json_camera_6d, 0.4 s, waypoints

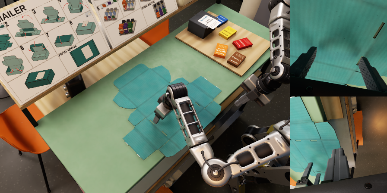R 370 25 982, -41 49 77, 64 75 -13, 0. L 76 76 1050, -17 43 89, -70 58 -42, 80. Base. Camera 925, 0 -59 -81
{"right": {"position": [0.370, 0.025, 0.982], "rotation": [0.646, -0.442, 0.622, 0.643, 0.754, -0.132], "gripper": 0.000}, "left": {"position": [0.076, 0.076, 1.050], "rotation": [0.696, 0.689, -0.204, -0.698, 0.581, -0.418], "gripper": 0.080}, "base": [0.000, 0.000, 0.000]}

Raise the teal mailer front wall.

{"right": {"position": [0.370, 0.025, 0.982], "rotation": [0.646, -0.443, 0.622, 0.644, 0.754, -0.132], "gripper": 0.000}, "left": {"position": [0.047, 0.101, 1.054], "rotation": [0.728, 0.662, -0.179, -0.661, 0.608, -0.440], "gripper": 0.080}, "base": [0.000, 0.000, 0.000]}
